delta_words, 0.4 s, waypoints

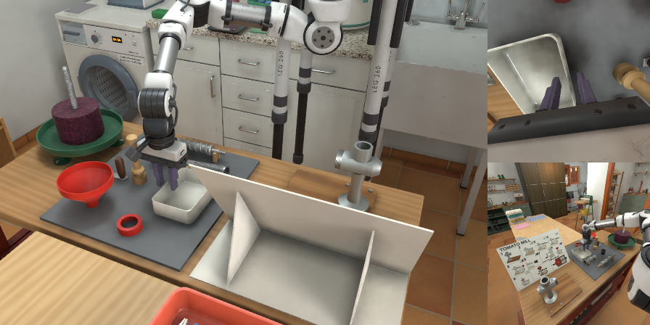R -199 664 846, 0 100 0, -91 0 41, 30. Base. Camera 1558, -1 58 81, 100 1 0

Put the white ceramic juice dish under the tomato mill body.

R down 13 tipaway 0
